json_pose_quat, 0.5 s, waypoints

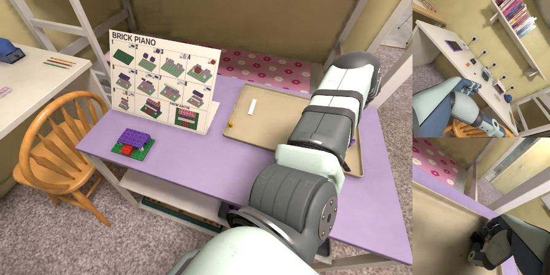R 57 -834 4, 0 1 -100, -19 -98 -1, 11, tips 14 23 90, 14 57 92, 5 36 63, -8 34 55. L 501 259 257, 78 -62 9, -61 -73 31, 81, tips 13 10 103, 18 -89 104, 3 -89 105, -11 -90 102. Base. Head -47 53. Camera 102 -57 589, 40 -44 -80, -74 -68 0
{"right": {"position": [0.057, -0.834, 0.004], "rotation": [0.006, -0.995, 0.096, -0.002], "gripper": 0.011, "thumb": [0.014, 0.023, 0.090], "index": [0.014, 0.057, 0.092], "middle": [0.005, 0.036, 0.063], "ring": [-0.008, 0.034, 0.055]}, "left": {"position": [0.501, 0.259, 0.257], "rotation": [0.349, 0.666, -0.119, 0.649], "gripper": 0.081, "thumb": [0.013, 0.010, 0.103], "index": [0.018, -0.089, 0.104], "middle": [0.003, -0.089, 0.105], "ring": [-0.011, -0.090, 0.102]}, "base": [0.000, 0.000, 0.000], "head": [-0.827, 0.928]}

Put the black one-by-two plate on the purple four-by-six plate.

{"right": {"position": [0.057, -0.833, 0.003], "gripper": 0.004, "thumb": [0.014, 0.027, 0.090], "index": [0.015, 0.051, 0.092], "middle": [0.005, 0.036, 0.062]}, "left": {"rotation": [0.350, 0.665, -0.118, 0.649]}, "head": [-0.825, 0.928]}
